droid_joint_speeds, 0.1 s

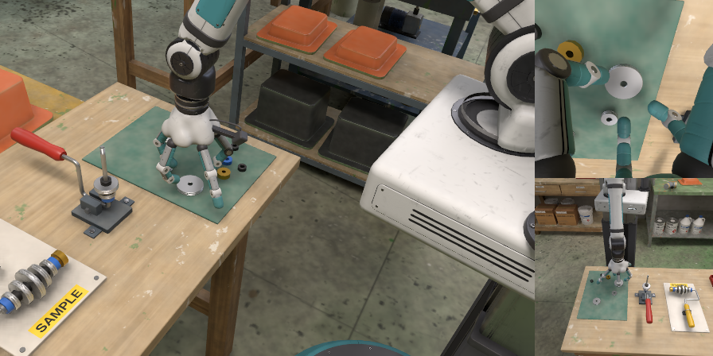R joints -14 47 109 0 24 -34, 532 115 45, 0 0 -100, 67 75 -1, 60, tips 0 -38 140, 112 -37 129, 23 31 141, -22 31 140, -112 -36 129. Torso joints 815. Base. Camera 27 708 709, 37 -66 -65, -81 -57 12

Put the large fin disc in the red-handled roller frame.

[0.01, 0.02, -0.02, 0.00, 0.00, -0.01, 0.62, 0.000, 0.000, 0.000, 0.000, 0.000, 0.000, 0.000, 0.000, 0.000, 0.000, 0.000, 0.000, 0.000, 0.000, 0.000, -0.001, 0.000, 0.000, 0.00]
